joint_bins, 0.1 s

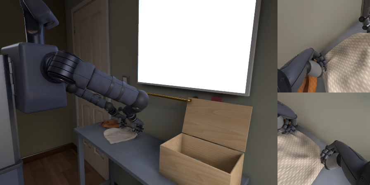R joints 62 28 -97 78 28 -47 86, 616 -99 40, 3 14 -99, 100 -6 2, 0, tips 16 44 121, 21 59 124, 5 58 124, -13 56 122, -27 57 109. L joints 64 17 -102 57 38 -33 63, 666 83 14, 5 -2 -100, -97 22 -5, 0, tips 16 -43 121, 21 -58 124, 4 -60 124, -13 -57 121, -28 -59 109. Torso joints 801. Camera -224 -815 506, 77 62 -15, 63 -77 1

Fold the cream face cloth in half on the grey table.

129 129 129 131 128 124 130 0 128 128 128 128 128 128 128 128 128 128 128 128 128 128 128 129 131 130 134 129 126 129 0 128 127 129 128 129 128 128 128 128 128 128 128 128 129 128 128
